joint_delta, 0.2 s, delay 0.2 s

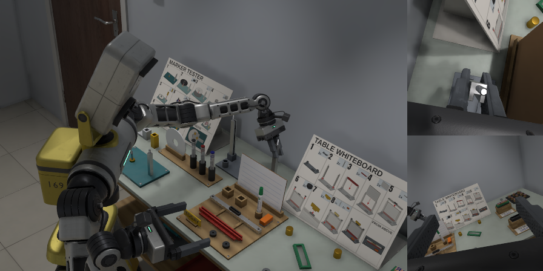R joints 12 39 52 139 -84 82 2, 345 -298 480, 81 58 -7, 57 -82 -10, 110. L joints 47 50 -21 53 -106 81 -57, 558 477 157, 39 -32 -86, -64 -77 0, 16. Torso joints 442. Base. Camera 468 -1180 1310, -10 83 -55, 99 13 2

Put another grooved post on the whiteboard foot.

L501499498498498499500526 B500500500
